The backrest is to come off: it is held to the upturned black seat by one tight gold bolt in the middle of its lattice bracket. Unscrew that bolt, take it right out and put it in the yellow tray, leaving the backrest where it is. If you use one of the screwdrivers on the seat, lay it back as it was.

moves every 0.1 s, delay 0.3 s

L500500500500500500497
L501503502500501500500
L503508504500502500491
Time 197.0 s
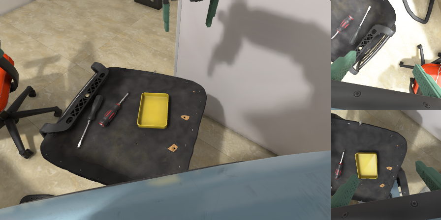C559 R514571360499600501598501518110e576525319 L392564318500600500402500482110e366520249

L507516508500504500500
L511525513500507500488
L515533517500509500500
L517539520500511500488
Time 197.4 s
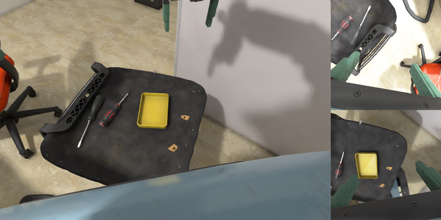C559 R514571360499600501598501518110e576525319 L393566319500600500401500484098e366520250

L518541521500512500500
L518542522501512500489e514512524
L518542522501511500500
L518541522501511500488
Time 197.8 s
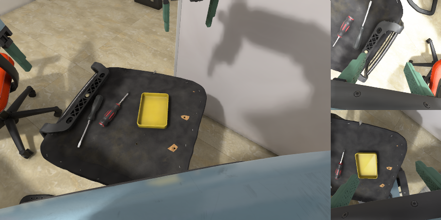C559 R514571360499600501598500518110e576525319 L400581327500600499400500499074e370525258

L518542522501512500500
L518541522501512501490
L518540521501511501500
L516540520501510500496
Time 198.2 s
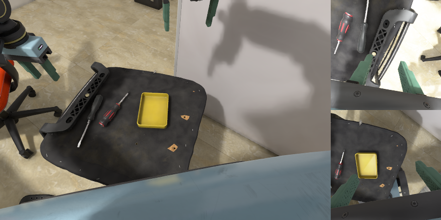C559 R514571360499600501598500518110e577525319 L408600337500600500401501516051e377532269

L513538516500508500500e524518518
L509534512500506500500
L505529507501504500500
L502524503
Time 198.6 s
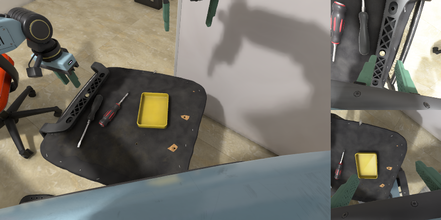C559 R514571360499600501598500518110e577525319 L416618345500600499405500532036e387541279

L500517501
L500511500
L500506500
hold
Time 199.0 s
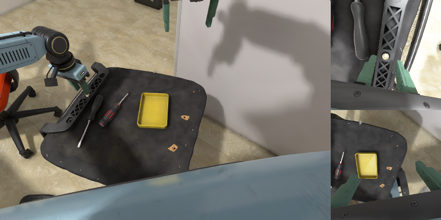C559 R514571360499600501598500518110e577525319 L418631348500600500407500537036e394549283

hold
L500500500500500500496
L500503501
L501506502500500500493
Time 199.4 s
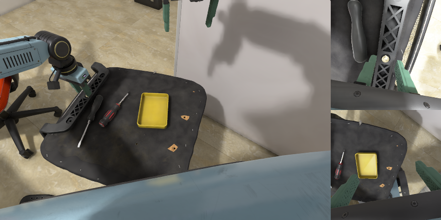C559 R514571360499600501598501518110e577525319 L418633348500600500407500536036e395551283

L501509503
L500511504
L500511503
L501509501
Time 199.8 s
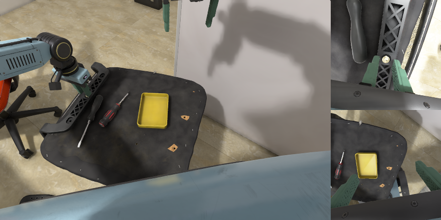C559 R514571360499600501598501518110e577525319 L418635349500600500407500537026e396551283

L500506500
L500504500
hold
hold
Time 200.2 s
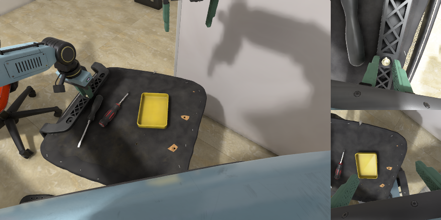C559 R514571360499600501598501518110e576525319 L418639349500600500407500536026e399554284

L499502499
L499500498501500501474
hold
L498500499500500500500
hold
L500500499499496500500
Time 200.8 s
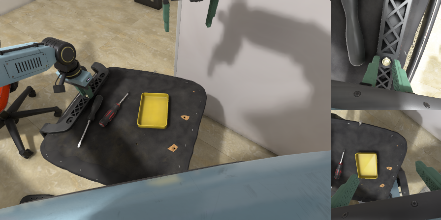C559 R514571360499600501598501518110e577525319 L418639349500600500407500536019e399554284

L500500499500477500500e500499501
L500500499500457500500
L500500499500447499500e500499501
L500500499500445499500
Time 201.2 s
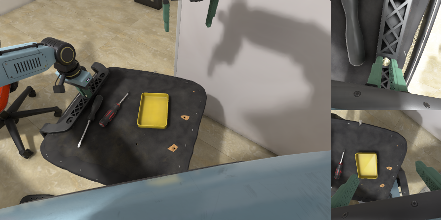C559 R514571360499600501598501518110e577525319 L418639349500600500406500534014e398554284

L500500499500446499500
L500500499500445499500
L501500499500445499500e500500500
L501500499500445499500
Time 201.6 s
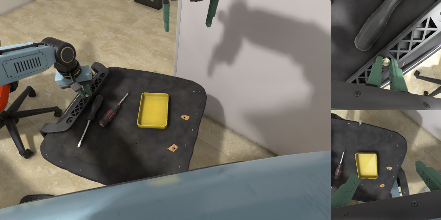C559 R514571360499600501598501518110e576525319 L418639349500600500407500463014e398554284

L501500499501445499500
L501500500501445499500e499500499
L501500500501445499500
L501500500501446499500
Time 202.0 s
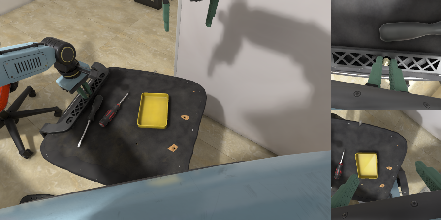C559 R514571360499600501598501518110e576525319 L418639349500600500465500406014e399554284

L501500500501446499500e499500500
L501500500501450500500
L501500500500469500500
hold
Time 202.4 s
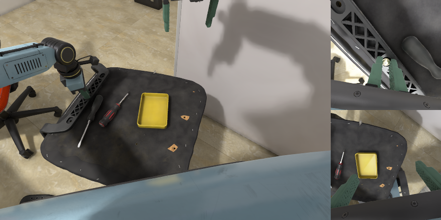C559 R514571360499600501598500518110e577525319 L418639349500600500546500411014e398555283

hold
hold
L501500500500523500510
L501500500500546500509
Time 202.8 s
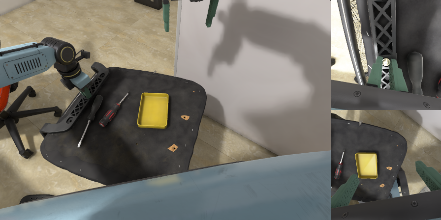C559 R514571360499600501598500518110e577525319 L418639349500600500582500443014e398555283

L500500500500554500500e500497502
L499500500500555501500
L499500501500555501500
L499500500500554500500
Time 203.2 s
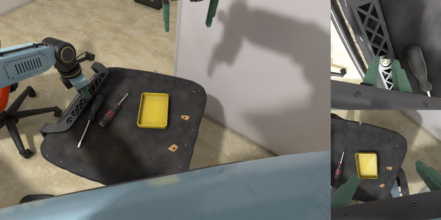C559 R514571360499600501598501518110e576525319 L418639349500600500558500419023e398555283

L500500500499554500500e501498501
L500500500499555501500
L500499501500555501500
L500500500500554500500
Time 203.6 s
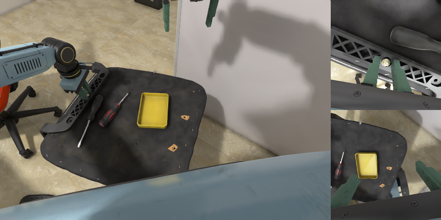C559 R514571360499600501598501518110e576525319 L418639349500600500479500402023e398555283

L500500500499554500500e501499501
L500500500499554501500
L500500500500554501500
L500500500500555500500e499497500
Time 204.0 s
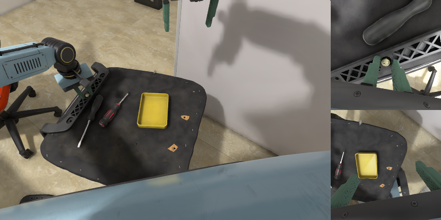C559 R514571360499600501598500518110e577525319 L418639349500600500413500451023e398555284

L499500500500555500500
L500500500500554501500
L500501499499554501500
L500500500499554501500e502497502
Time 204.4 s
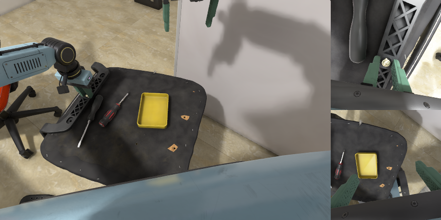C559 R514571360499600501598500518110e577525319 L418639349500600500405500531023e398554284

L500500500500555500500
L500499500500555500500
L499501500500554501500
L500500500500554501500e501498503
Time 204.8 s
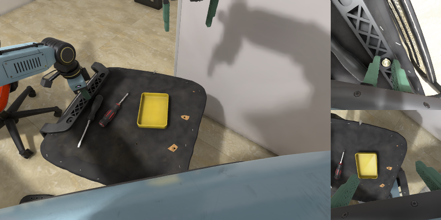C559 R514571360499600501598501518110e577525319 L418639349500600500459500591023e398553284

L500500500499554501500
L500500500499555501500
L500500500500555500500
L500500500500554500500e499498500
